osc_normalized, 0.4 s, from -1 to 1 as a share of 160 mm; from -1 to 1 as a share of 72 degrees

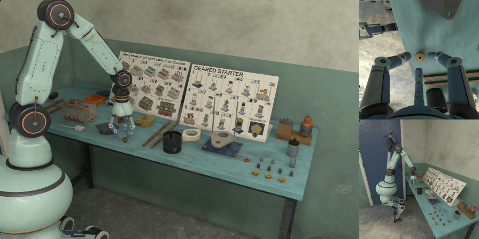R 296 -166 51, -1 1 -100, 78 -62 -1, 39, tips 0 -28 147, 23 14 146, -24 13 147. Base. Camera -837 -961 783, 81 38 -44, 43 -90 1

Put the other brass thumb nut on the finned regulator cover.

[-0.003, -0.012, -0.030, -0.002, -0.005, 0.000, 0.46, 0.000, 0.000, 0.000, 0.000, 0.000, 0.000, 0.000, 0.000, 0.000, 0.000, 0.000, 0.000]
